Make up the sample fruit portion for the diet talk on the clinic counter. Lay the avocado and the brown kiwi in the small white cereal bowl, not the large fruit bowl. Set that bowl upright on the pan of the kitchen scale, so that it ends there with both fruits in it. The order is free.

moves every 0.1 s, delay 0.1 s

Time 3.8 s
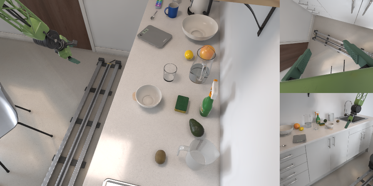C555 R400707463522587545537535414104e361551385

hold
R498500496
R495500490
R492500484
R490500479
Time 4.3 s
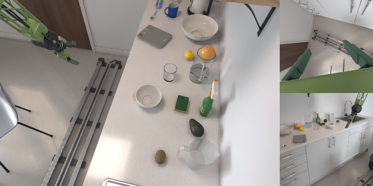C555 R399707460522586545537535414104e360550384

R490500480
R492500484
R495500490
hold
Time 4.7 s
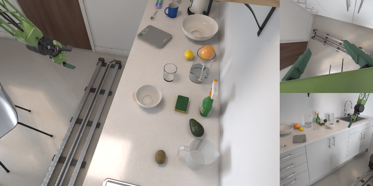C555 R395707453522586545537535414104e359547382

hold
hold
hold
B503500496
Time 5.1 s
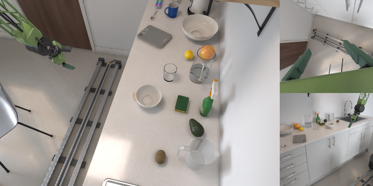C555 R395707452522586545537535414104e359547382

B509500490
R500501500 B515500484
B521500478
B526501471
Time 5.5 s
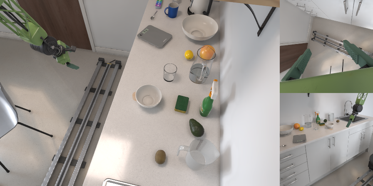C555 R403707453524586544534535413104e363547383

B532502465
B537503459
B541504454
B545506449
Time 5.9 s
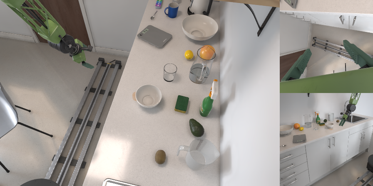C555 R427707454529586541524535410104e379547389

B548509444
B551511440
B553513436
B555517433
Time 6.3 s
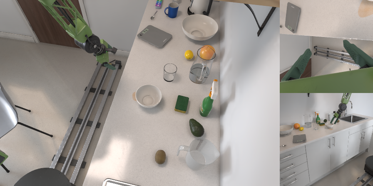C555 R462707451535586536508535407104e402547395

B555521430
B554523428
B552525426
B549528424
